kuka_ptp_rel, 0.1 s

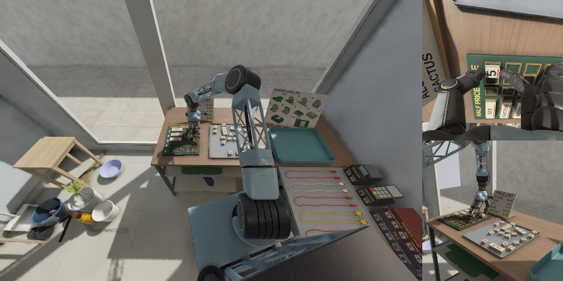R joints 16 64 36 79 -41 53 -135, 843 67 55, -3 0 -100, -97 26 3, 29, tips 0 -27 176, 30 120 161, 0 25 178, -30 114 166. Torso joints 563. Camera 13 181 908, 60 -18 -78, -29 -96 0

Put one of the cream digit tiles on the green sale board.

PTP_REL {A1 -0.03, A2 0.11, A3 -0.04, A4 -0.06, A5 -0.03, A6 -0.05, A7 -0.01}
GRIP(14.3)
